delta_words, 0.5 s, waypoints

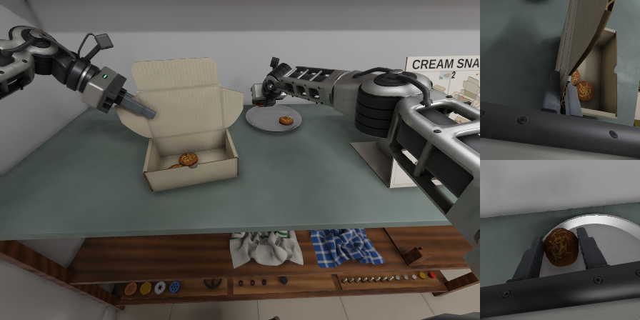R 83 307 690, -14 64 75, 98 0 19, 47. L -224 218 422, 72 67 18, 24 0 -97, 3. Base. Camera 365, 0 67 74, 100 0 0

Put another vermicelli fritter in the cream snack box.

R right 11 up 18 near 55 tipnear 3 tipright 1 close 2 L right 0 tipaway 0 close 3 B500500500
